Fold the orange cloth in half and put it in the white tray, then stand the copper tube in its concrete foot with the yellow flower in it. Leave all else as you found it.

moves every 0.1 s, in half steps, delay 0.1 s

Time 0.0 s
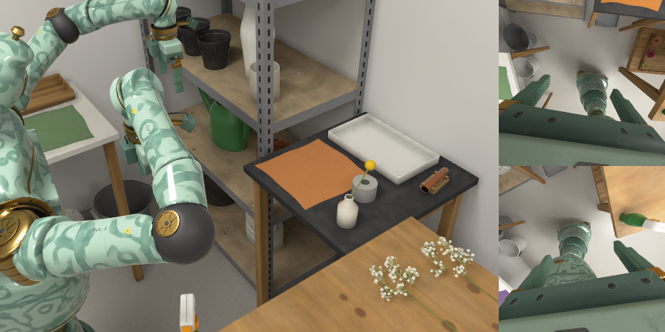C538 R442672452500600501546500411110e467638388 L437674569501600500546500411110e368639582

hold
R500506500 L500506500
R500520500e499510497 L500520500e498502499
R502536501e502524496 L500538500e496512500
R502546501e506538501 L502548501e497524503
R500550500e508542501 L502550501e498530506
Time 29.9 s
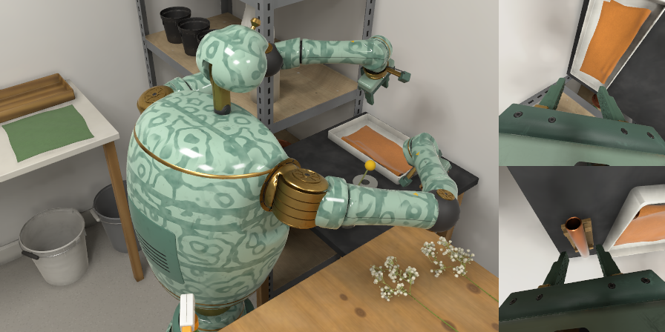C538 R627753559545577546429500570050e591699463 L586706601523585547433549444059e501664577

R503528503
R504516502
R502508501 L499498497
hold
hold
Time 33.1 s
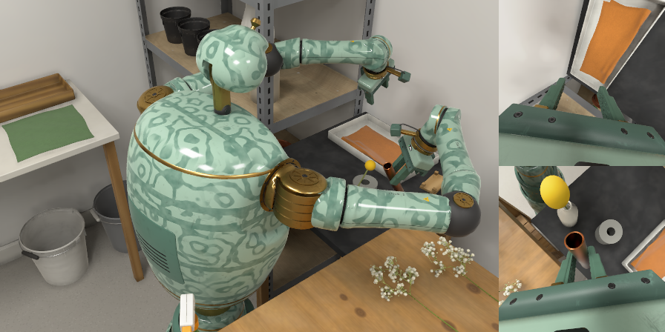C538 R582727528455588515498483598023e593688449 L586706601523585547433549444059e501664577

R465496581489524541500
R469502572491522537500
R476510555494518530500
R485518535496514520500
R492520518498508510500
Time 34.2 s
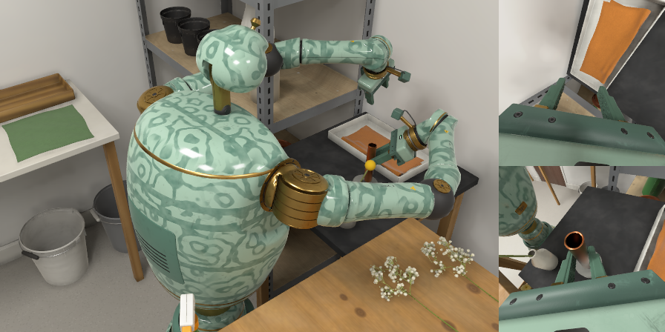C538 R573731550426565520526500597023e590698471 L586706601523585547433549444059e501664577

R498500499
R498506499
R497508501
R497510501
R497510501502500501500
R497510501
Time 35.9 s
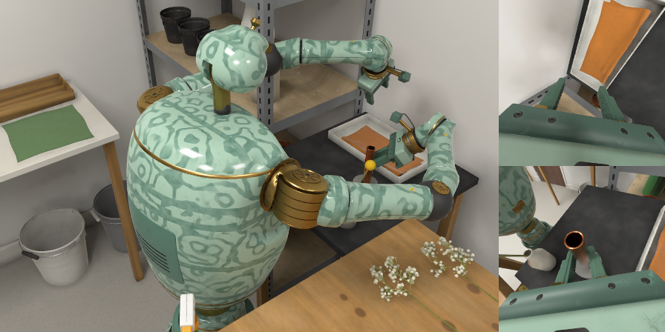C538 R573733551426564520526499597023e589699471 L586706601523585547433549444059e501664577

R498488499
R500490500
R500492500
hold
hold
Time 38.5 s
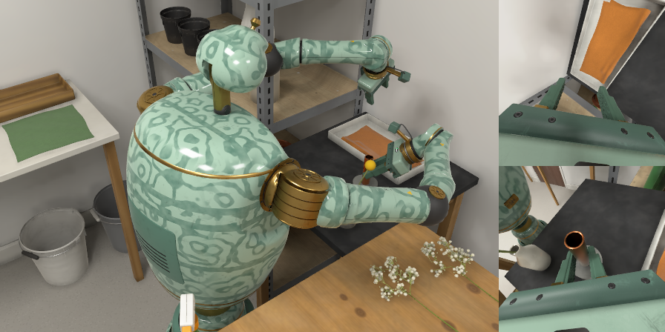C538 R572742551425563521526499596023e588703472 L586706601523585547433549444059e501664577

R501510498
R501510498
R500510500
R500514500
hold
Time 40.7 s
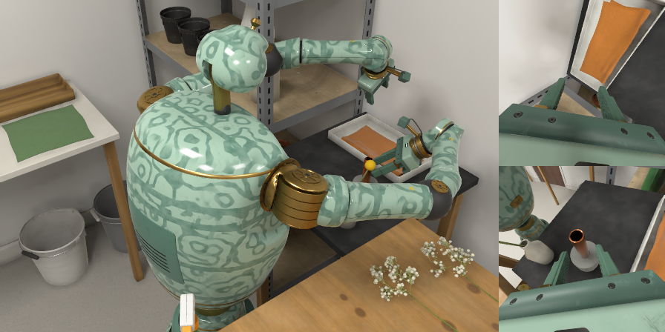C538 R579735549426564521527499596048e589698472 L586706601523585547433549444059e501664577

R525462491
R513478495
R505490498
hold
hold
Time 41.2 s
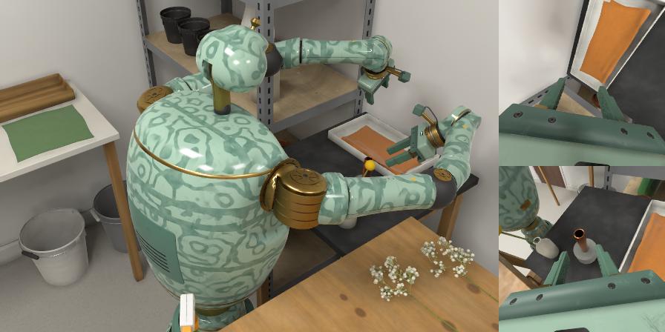C538 R585726548426564521527499596048e590692473 L586706601523585547433549444059e501664577

hold
hold
R492494492502496501492
R486490481503492503500
R478482465504488506500
R470472448504482511500
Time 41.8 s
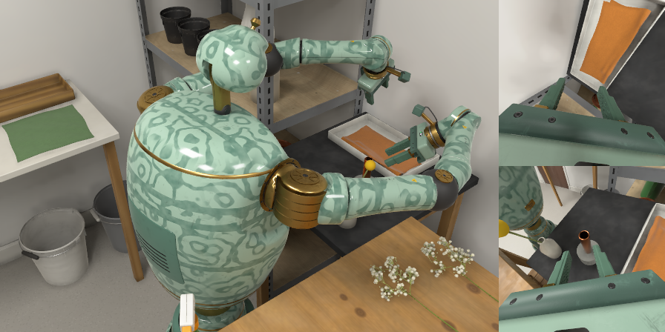C538 R583724545424562519523498597040e591692472 L586706601523585547433549444059e501664577

R466466431504480515500
R467466420506478518500
R475470422507480520500
R482474431505484519500
R486482451502488516500
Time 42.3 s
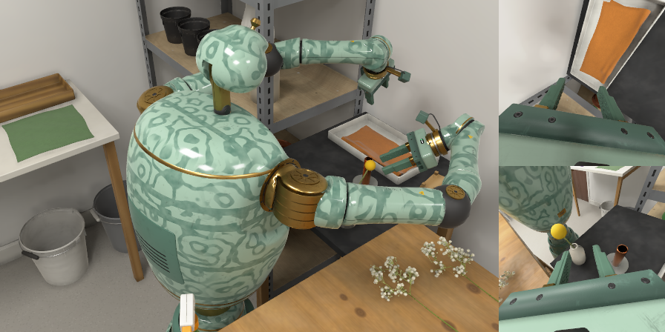C538 R576716526414550508506495600040e593692458 L586706601523585547433549444059e501664577

R492488468502492510500
R496492485500496504500
R498496495499498502500
hold
hold
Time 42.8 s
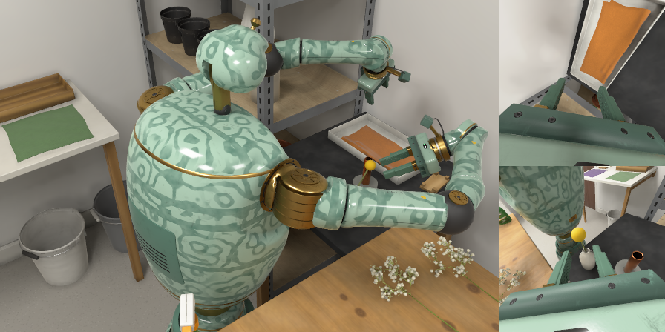C538 R575714520410544504501494600040e593691453 L586706601523585547433549444059e501664577

R488504502
R476510501
R459520500
R446526499
R445524501
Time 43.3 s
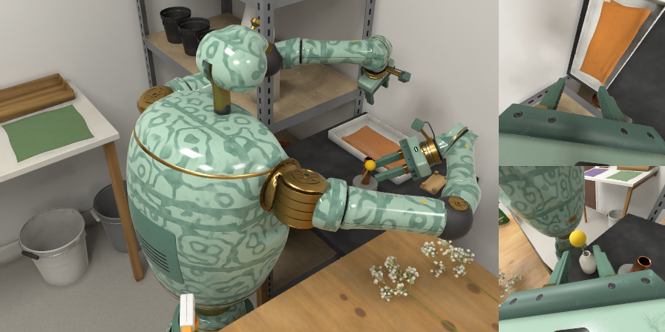C538 R568718521410544503501494600040e593694452 L586706601523585547433549444059e501664577

R454520500
R470514500
R483506499
R493502501
hold
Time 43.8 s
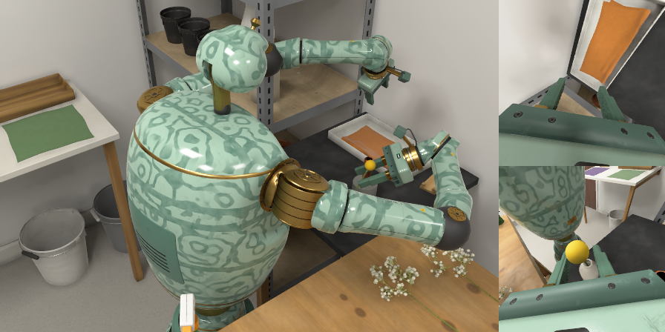C538 R559722521411544503501495600040e591699449 L586706601523585547433549444059e501664577

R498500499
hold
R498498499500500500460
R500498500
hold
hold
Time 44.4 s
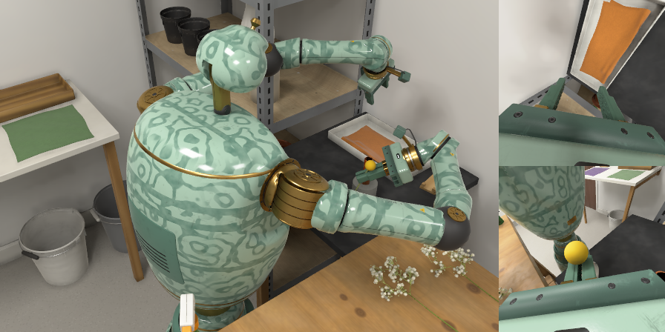C538 R559722521410544503501495600003e591699449 L586706601523585547433549444059e501664577

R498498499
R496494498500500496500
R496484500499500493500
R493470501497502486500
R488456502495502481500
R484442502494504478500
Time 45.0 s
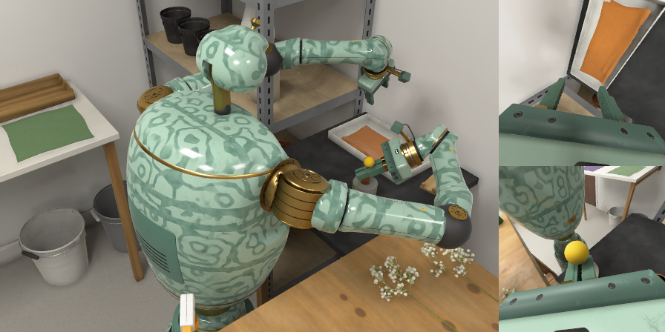C538 R559719521413550503501495600004e592697449 L586706601523585547433549444059e501664577

R483430504494508478500
R483424508495512481500
R486422513496516483500
R497424527497520488500
R512426542498524490500
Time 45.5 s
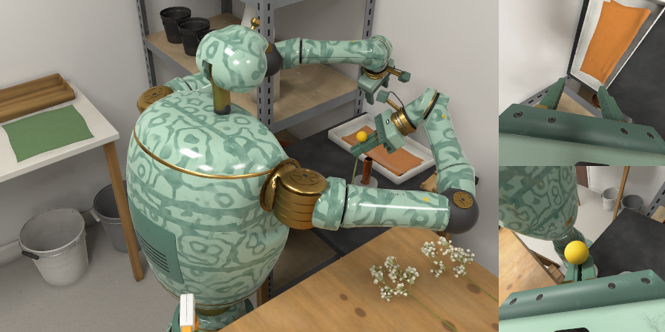C538 R555700523425566508510500599003e593686450 L586706601523585547433549444059e501664577

R527434559500530496500
R537444570501534498500
R541462572500532500500
R541478572500530500500
R539492567501526498500
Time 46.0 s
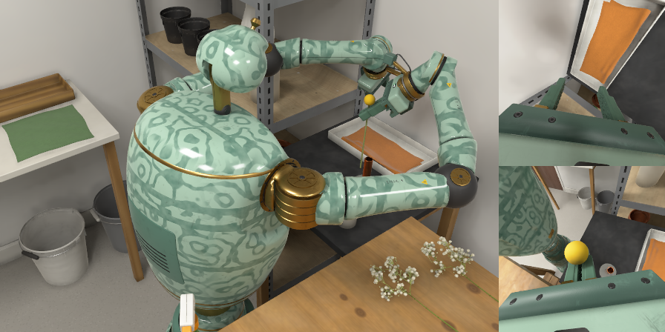C538 R562684539433569526536500593003e593678460 L586706601523585547433549444059e501664577

R533500555503522499500
R523502538503516499500
R514502523500510500500
R506502511
hold
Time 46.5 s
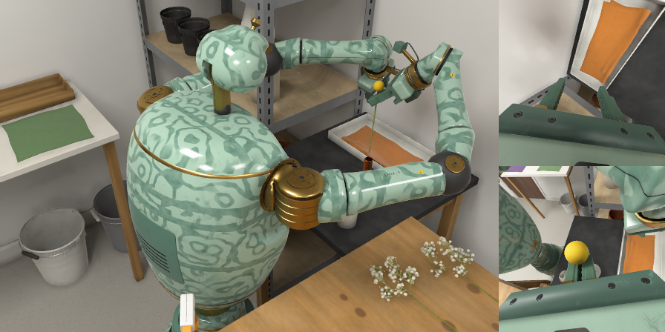C538 R570683552438569538552500585003e592676467 L586706601523585547433549444059e501664577

hold
hold
hold
R500502500
R500506500
R500512500
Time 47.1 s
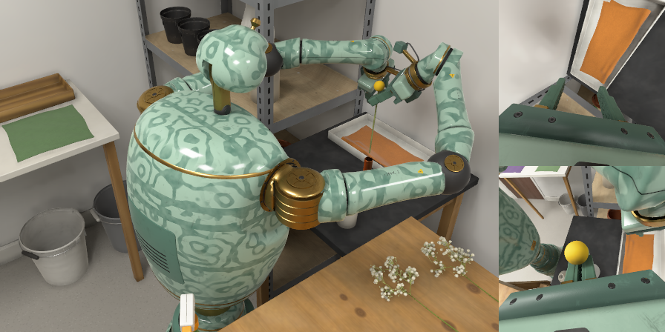C538 R570683552439569538553500585003e592677468 L586706601523585547433549444059e501664577

R500520500
R500530500
R500540500
R500552500
R500562500
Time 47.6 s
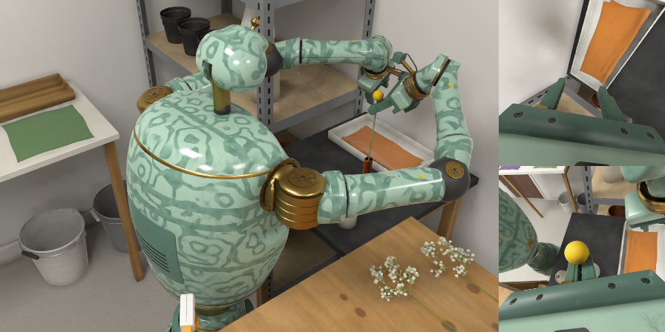C538 R570692553439569538553500585003e593681467 L586706601523585547433549444059e501664577

R498572499
R496576498
R498572499
R498562499
R498548499
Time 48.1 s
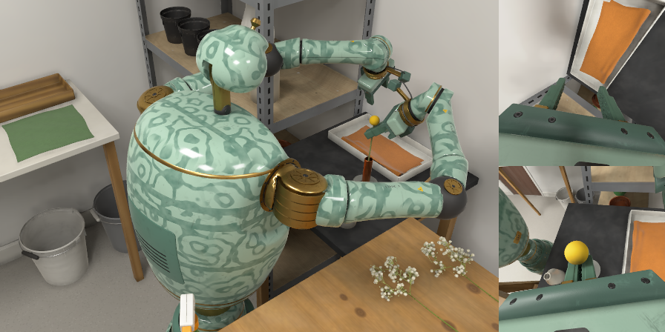C538 R570711553438569538552500585003e592691463 L586706601523585547433549444059e501664577

R498534499
R498520499
R500508500
R500504500
hold
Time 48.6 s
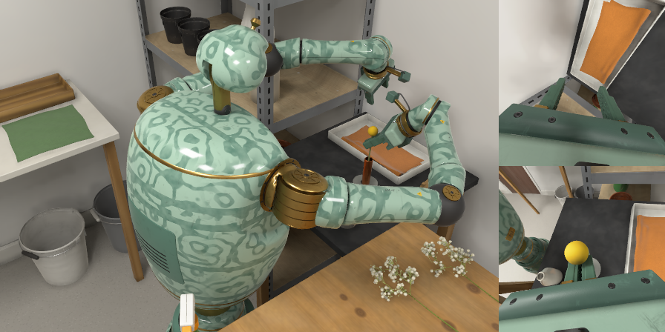C538 R570718553439569538553500585003e592695462 L586706601523585547433549444059e501664577

hold
hold
R499498497500500500540
R499498497500500500540
R498498499500500500540
R498498499500500500519
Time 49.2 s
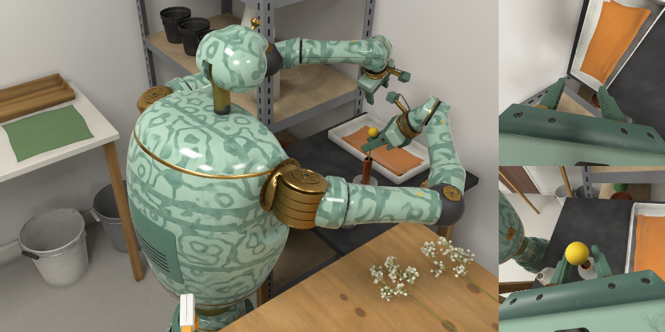C538 R570718553439569538553500585044e592695462 L586706601523585547433549444059e501664577

hold
hold
R503498499
R509494493
R522488485
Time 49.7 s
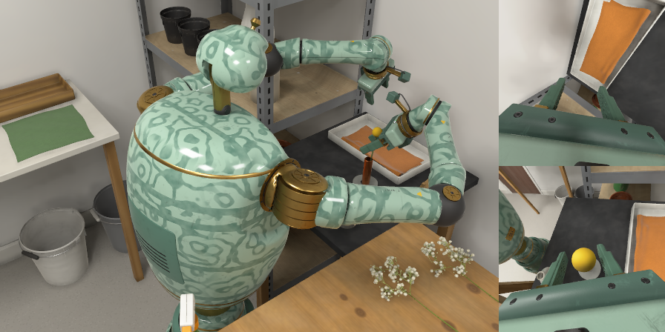C538 R571718553439569538553500585055e592695462 L586706601523585547433549444059e501664577

R536482476
R548474469
R557470464
R560468461
R563468460
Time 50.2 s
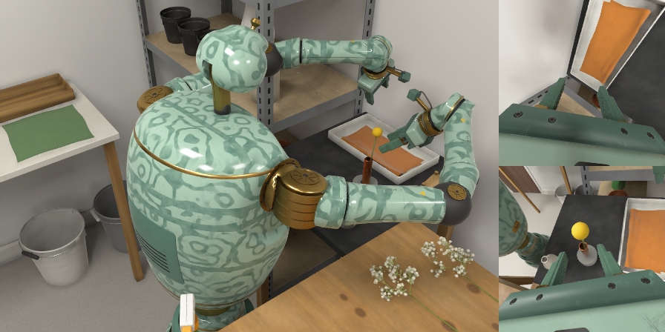C538 R583712545439569538553500585055e593690458 L586706601523585547433549444059e501664577

R560470462
R554474466
R540478473
R525486482
R513492490
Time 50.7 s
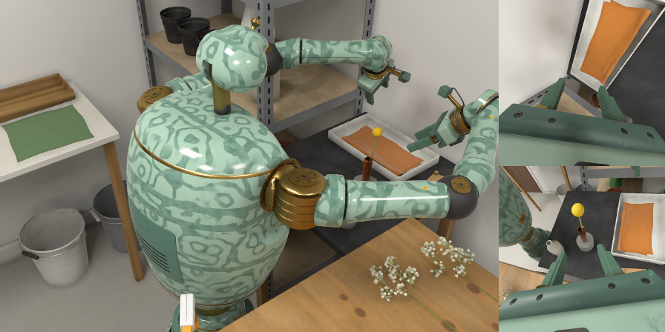C538 R597705536438569538553500585055e594683456 L586706601523585547433549444059e501664577

hold
hold
hold
hold
hold
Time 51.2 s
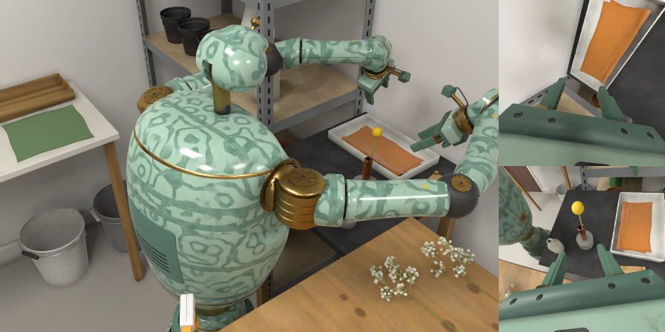C538 R599705535439569538553500585055e594682455 L586706601523585547433549444059e501664577

hold
hold
hold
hold
hold
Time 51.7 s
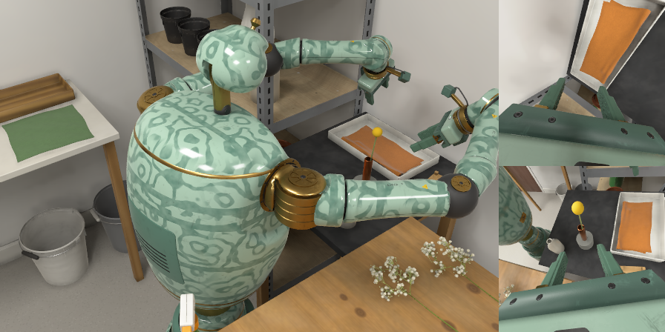C538 R599705535439569538553500585055e594682456 L586706601523585547433549444059e501664577

done
